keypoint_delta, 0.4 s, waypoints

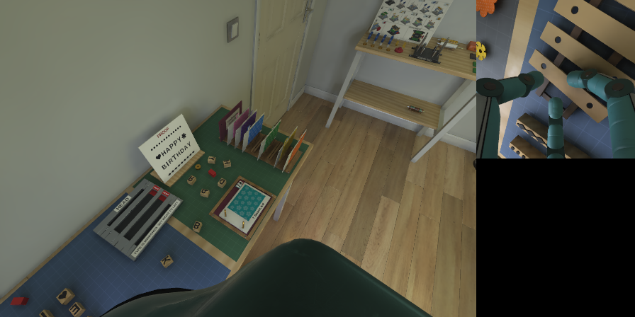R -544 739 -206, -33 89 -33, 62 46 63, 32, tips 0 -24 152, 21 12 152, -21 12 152. Base. Head -52 52. Camera 768, 0 78 62, 100 0 0

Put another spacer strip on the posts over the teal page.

R499504500497499498502503503t500499500i500500500m500500500 B500500500
